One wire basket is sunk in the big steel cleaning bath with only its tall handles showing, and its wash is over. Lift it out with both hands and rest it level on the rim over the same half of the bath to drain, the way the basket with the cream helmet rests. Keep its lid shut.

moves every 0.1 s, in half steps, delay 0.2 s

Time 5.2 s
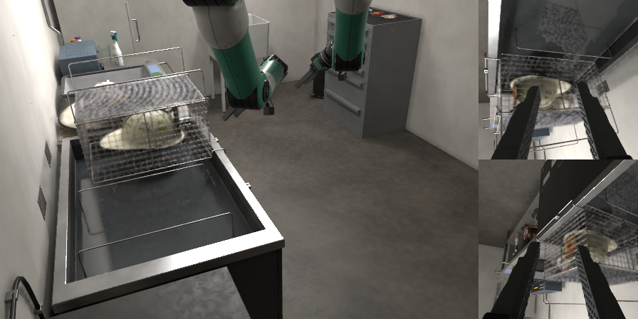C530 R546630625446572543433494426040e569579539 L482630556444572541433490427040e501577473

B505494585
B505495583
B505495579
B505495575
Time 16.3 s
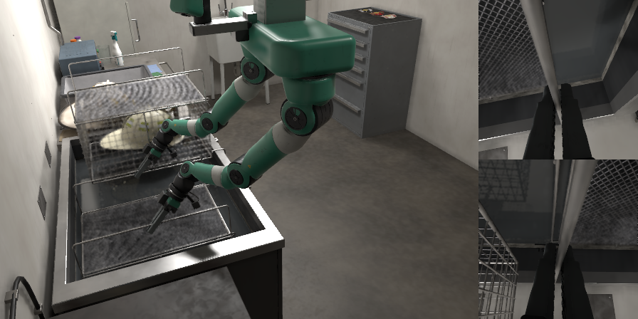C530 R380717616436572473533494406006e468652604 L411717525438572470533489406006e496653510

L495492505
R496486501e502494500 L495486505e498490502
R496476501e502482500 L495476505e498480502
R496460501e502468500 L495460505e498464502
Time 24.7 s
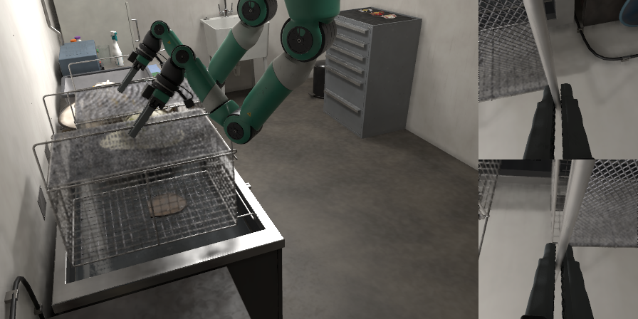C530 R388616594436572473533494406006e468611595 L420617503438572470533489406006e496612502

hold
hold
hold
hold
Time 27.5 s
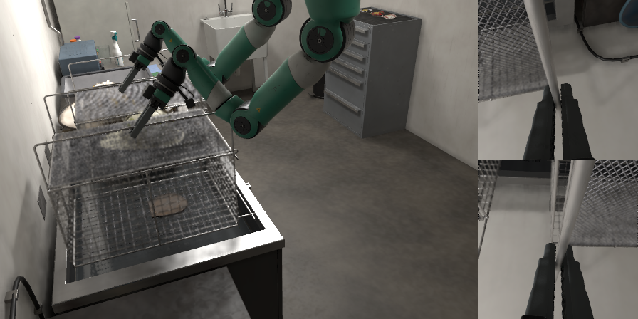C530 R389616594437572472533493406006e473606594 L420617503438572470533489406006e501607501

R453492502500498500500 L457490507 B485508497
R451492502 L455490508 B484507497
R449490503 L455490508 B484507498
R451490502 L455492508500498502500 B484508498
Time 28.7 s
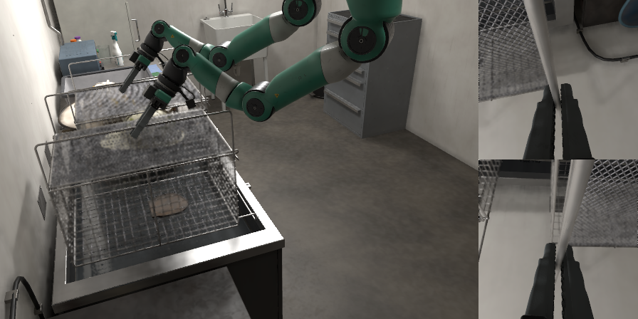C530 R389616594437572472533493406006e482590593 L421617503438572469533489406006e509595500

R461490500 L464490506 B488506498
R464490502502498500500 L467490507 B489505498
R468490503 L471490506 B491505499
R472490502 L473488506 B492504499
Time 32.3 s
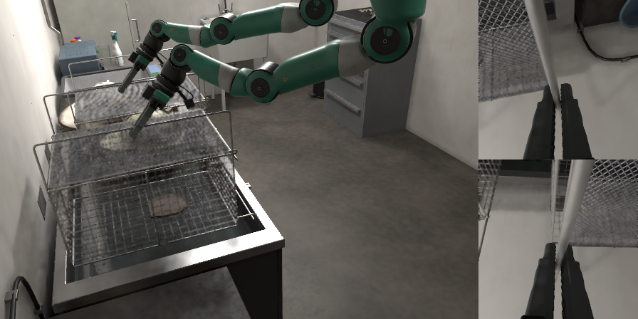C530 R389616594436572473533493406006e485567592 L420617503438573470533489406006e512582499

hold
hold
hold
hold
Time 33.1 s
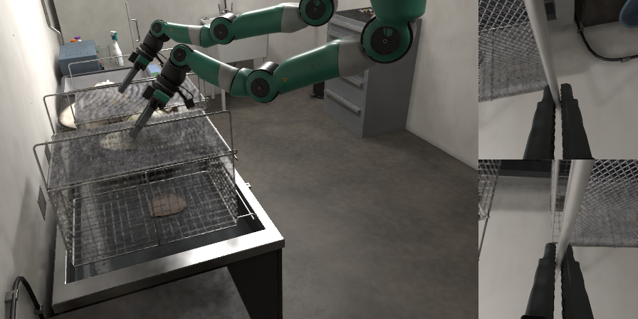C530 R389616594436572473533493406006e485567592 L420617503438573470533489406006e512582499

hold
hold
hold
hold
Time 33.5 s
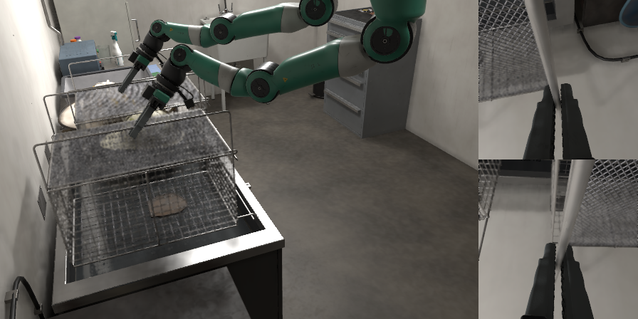C530 R389616594436572473533493406006e485567592 L420617503438573470533489406006e512582499

hold
hold
hold
hold
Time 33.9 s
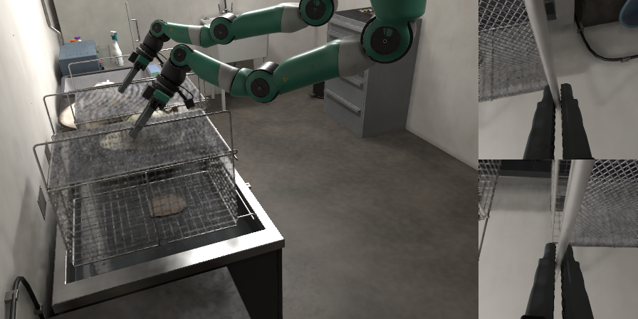C530 R389616594436572473533493406006e485567592 L420617503438573470533489406006e512582499

hold
hold
hold
hold
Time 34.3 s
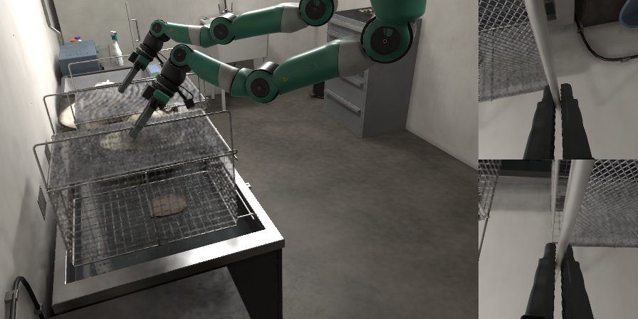C530 R389616594436572473533493406006e485567592 L420617503438573470533489406006e512582499

hold
hold
hold
hold
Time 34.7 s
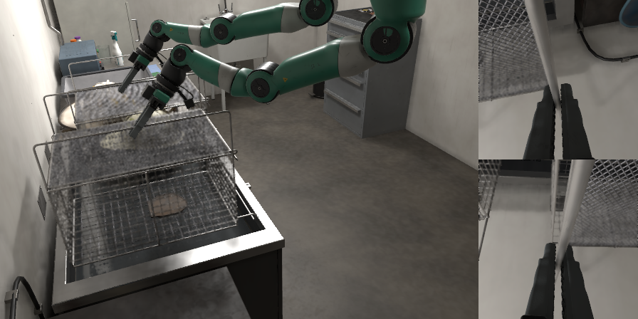C530 R389616594436572473533493406006e485567592 L420617503438573470533489406006e512582499

hold
hold
hold
hold
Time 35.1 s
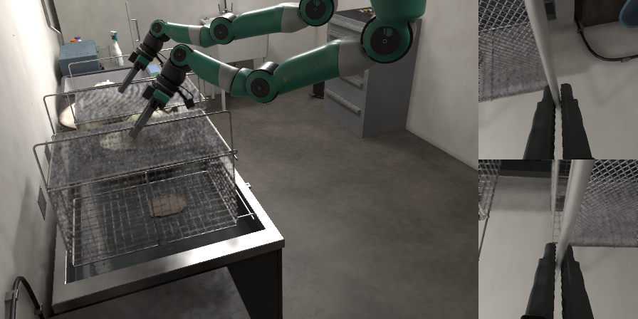C530 R389616594436572473533493406006e485567592 L420617503438573470533489406006e512582499

hold
hold
hold
hold
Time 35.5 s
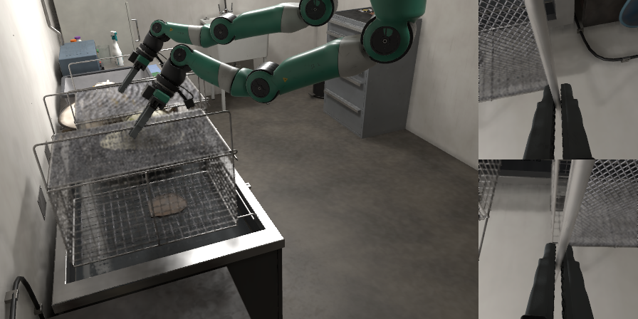C530 R389616594436572473533493406006e485567592 L420617503438573470533489406006e512582499

hold
R498490500 L499488506
R507480505 L508480510
R519472510 L522470516
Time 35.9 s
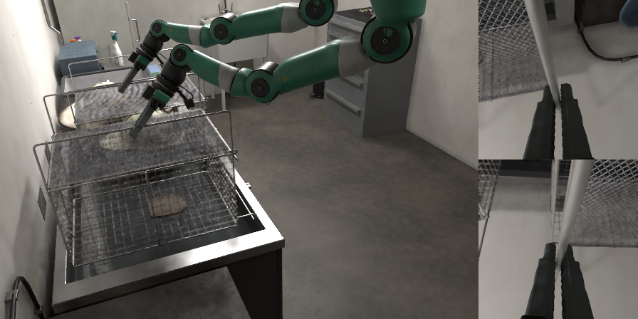C530 R389616594436572473533493406006e485567592 L420617503438573470533489406006e512582499

R535466509502500502500 L536470515502500502500
R550466504505500503500 L551482508505500503500
R560474495507500503500 L559498500507500503500
R563484490507500505500 L562512495507500505500
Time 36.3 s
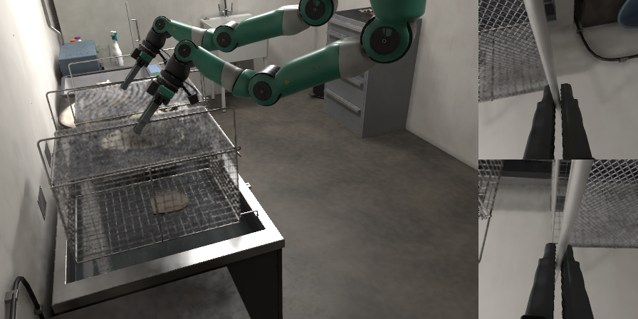C530 R392613595437573473533494406006e487574593 L424614504438573470533490406006e514584499

R558490484509500504500 L557524488509500504500
R549494473510500506500 L549534479511500506500
R541494463511498506500 L538538469511500506500
R536496458511498506500 L534542466513498505500
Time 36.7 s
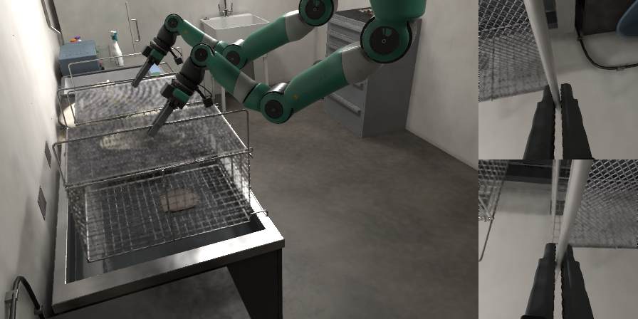C530 R402612594435573477533499406006e493589591 L434617503437573474533495406006e521596497

R536492459512498508500 L536538468511498506500
R540486465510498508500 L537530474510498506500
R553472480506498511500 L549510490506498509500
R567456500501500514500 L560488505501500514500
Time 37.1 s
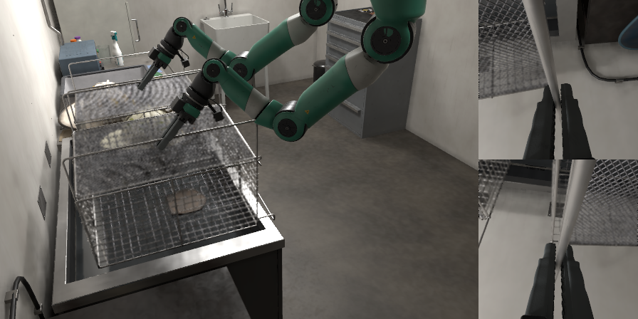C530 R408612587433572481533506406006e498597586 L440624497435573479533502406006e528606491

R559452510499500513500 L552476513
R539464508 L535482513
L518496508500498502500
hold
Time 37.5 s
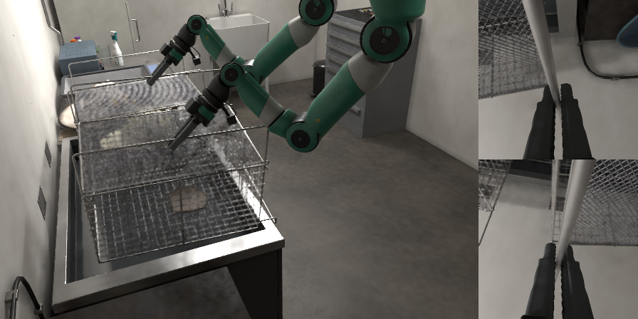C530 R418607587428568482532510406006e504604584 L447623496429568480532506406006e536613488

hold
hold
R532474514497498507500 L532484518497498505500
R561456528495498515500 L558462531493498514500
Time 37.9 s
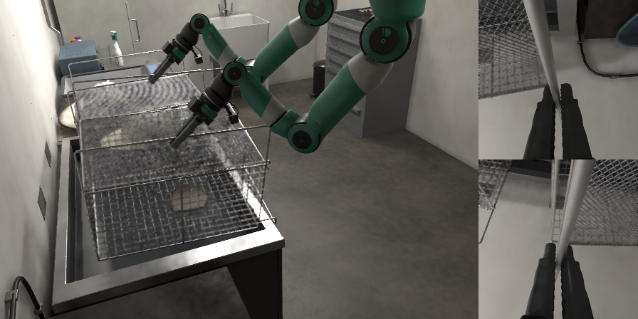C530 R419606587428567482532509406006e505605585 L448622496429567480533506406006e537614489

R591442544491498522500 L583444544490498521500
R605438549489498525500 L594440549489498523500
R609440552489498525500 L601442550489498523500
R614444553489500525500 L603446552489498523500
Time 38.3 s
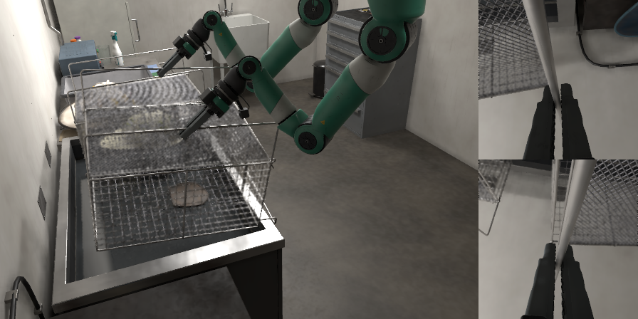C530 R428601591423560480532509406006e509608588 L457616500424560477532505406006e542616490

R618450554489500527500 L607450553489500525500
R620454554489500527500 L609454552489500525500
R623458551489500527500 L613460549489500525500
R629460548491500526500 L616466547491500524500
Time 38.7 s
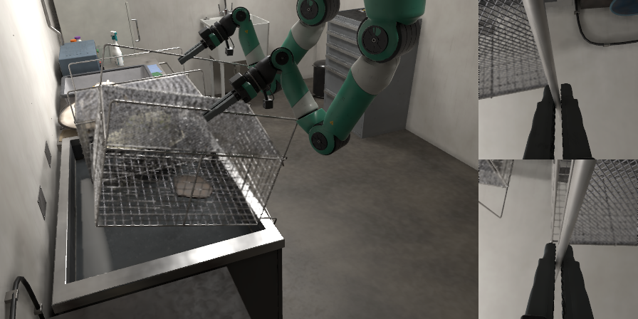C530 R446593599415546476531507405006e522614594 L473606507416547473532503405006e553619494

R634462543491500526500 L619472540491500526500
R639464538493502526500 L622478535493502526500
R638470532493502526500 L621484531493502526500
R635474528495502526500 L617490528495502526500
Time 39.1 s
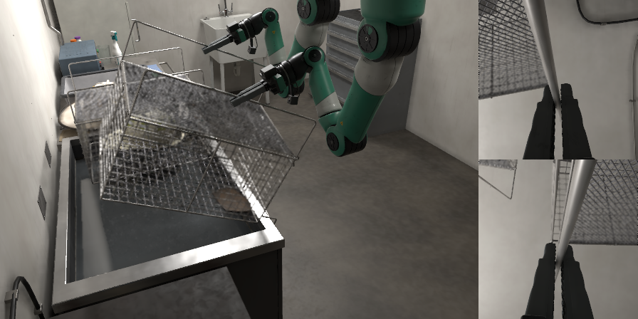C530 R466587606409531474530507405006e537618597 L491600514410532471532503405006e564621494

R626480524495502524500 L607496524495502524500
R607488524496502521500 L593498523496502519500
R559506534492498512500 L559500536492498510500
R510524549489496504500 L523498552490496502500
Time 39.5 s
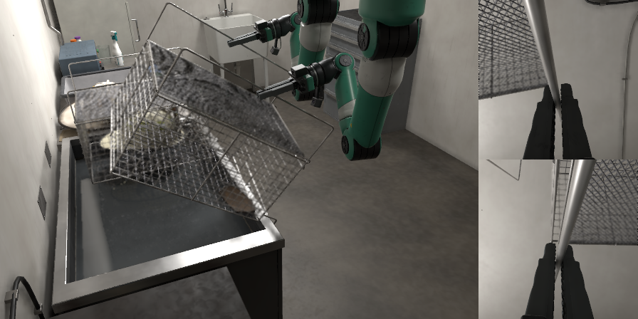C530 R488584611405517475527509404006e551622594 L509598518406517472530505405006e573624490

R476536558487494497500 L497498564487494497500
R464538559487494495500 L489498564487494495500
R465532544489492494500 L491500553490492494500
R463522528493490495500 L496502540493492495500
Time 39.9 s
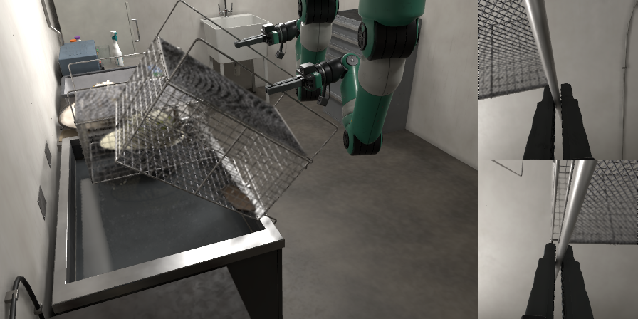C530 R491588618405512472528504404006e554622593 L513597525406513469531501405006e575622494

R463512510495490497500 L501504524497490497500
R462506496499488496500 L503506514498488498500
R456504487499488496500 L497506505499488496500
R448502478501486494500 L491506498501486496500
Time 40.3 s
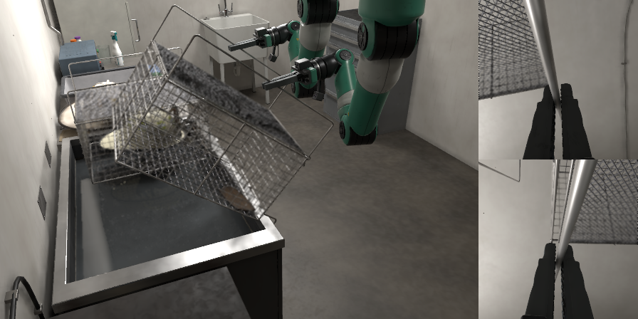C530 R485592623406512467533499405006e551620597 L512596531407513465535496406006e574619502

R437502473505488493500 L478506491504488491500
R430504468506490489500 L461508482506490489500
R418506462507492486500 L446510475507494484500
R407510457506492482500 L432514468506494482500
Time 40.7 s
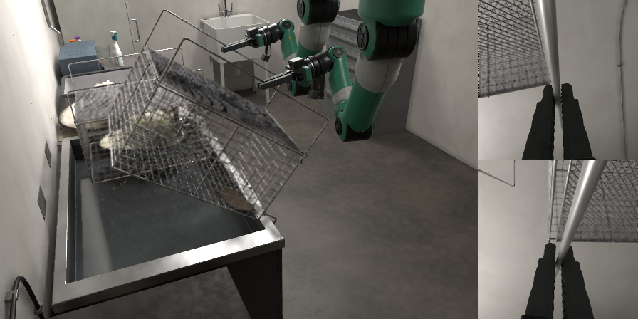C530 R477592623408516464536498407006e548619599 L508596531409516461539495408007e572618505

R397516450506492480500 L422518461506494478500
R392522445508492478500 L413524457505494476500
R384534447505494476500 L394526453505494474500
R494498493500502500500 L501496496498502502500 B500500500
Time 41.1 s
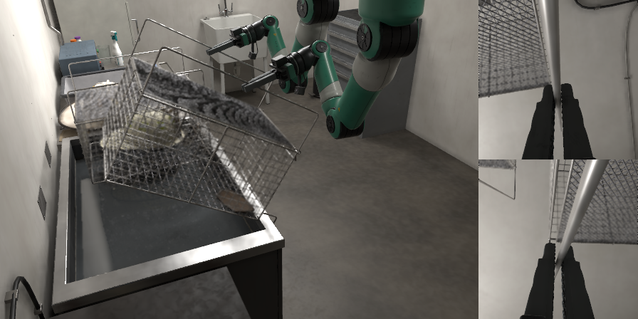C530 R464594621410526465536497407006e541617601 L497597530412526462538494408007e566616507

hold
hold
hold
hold
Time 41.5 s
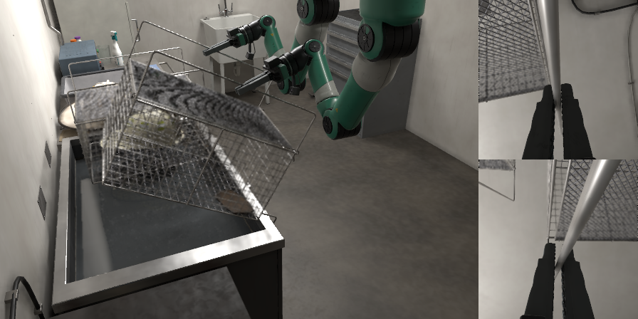C530 R463594620410526466534496406006e539617601 L495598529412528463537492407006e564616507

R522496506499496504500 L524498507501496506500
R544492513498496509500 L546500515498496511500
R568492520497496515500 L572500521497496517500
R579492524496496517500 L583502525496496519500
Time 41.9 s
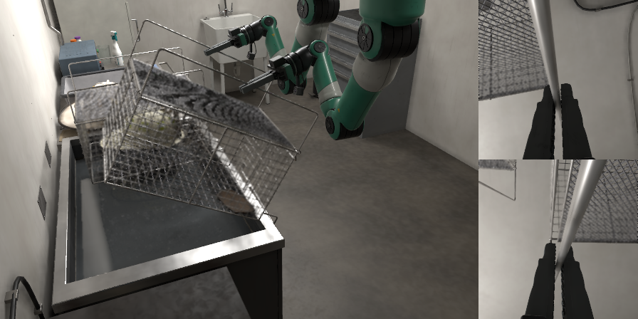C530 R465594620409525466534496406006e540617601 L497597529411526463536493407006e565616507

R561494520497496515500 L566504521497496515500
R537496510
hold
hold
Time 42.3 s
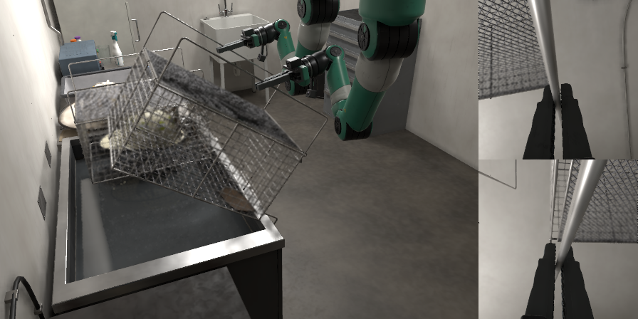C530 R476593623408515465535496406006e546619600 L508597533409516462537494407006e571617506

hold
R493496495502494500500 L506504501502492500500
R479496490502490500500 L506504501502488500500
R471498488502486500500 L506504501502486500500
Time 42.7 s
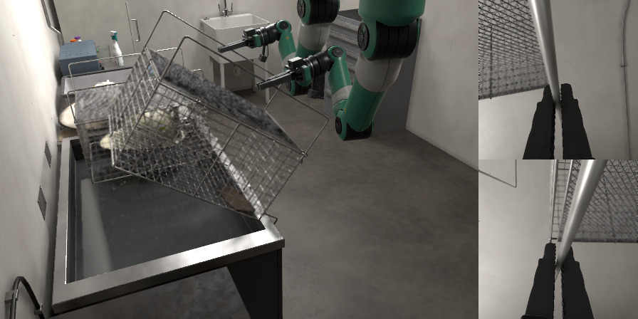C530 R476593624408515465535496406006e547619600 L508597533409516462537494407006e572617506

R468498486502486500500 L507504503502486500500
R479496490
R489496494
hold
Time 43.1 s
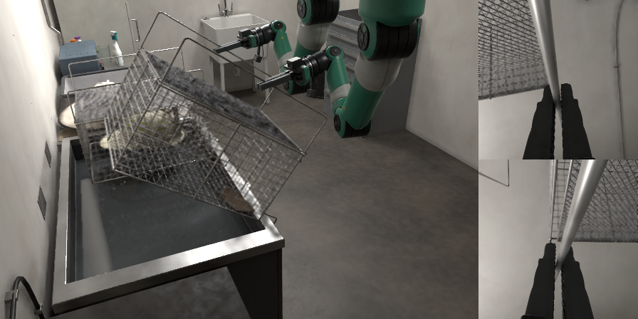C530 R472593622410515460540496408006e545618601 L508597533411516457542493410006e571616508

hold
R463500481508498490500 L472508485507498492500
R427504465513498483500 L440514468511498483500
R398512454515498476500 L412520460513498477500
